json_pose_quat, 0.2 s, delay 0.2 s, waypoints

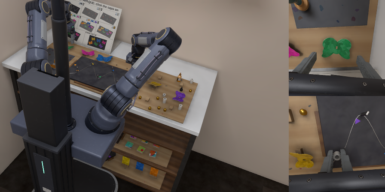R 463 -145 932, -1 0 -100, 1 100 0, 16. L 607 394 920, 1 0 -100, 14 99 1, 95. Base. Camera -795 -530 1905, 74 18 -65, 34 -93 13
{"right": {"position": [0.463, -0.145, 0.932], "rotation": [0.003, -0.003, -1.000, 0.000], "gripper": 0.016}, "left": {"position": [0.607, 0.394, 0.920], "rotation": [0.002, 0.069, 0.998, 0.003], "gripper": 0.095}, "base": [0.000, 0.000, 0.000]}

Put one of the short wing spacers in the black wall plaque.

{"right": {"position": [0.474, -0.124, 0.916], "rotation": [0.000, -0.003, -1.000, -0.001], "gripper": 0.013}, "left": {"position": [0.607, 0.393, 0.920]}}
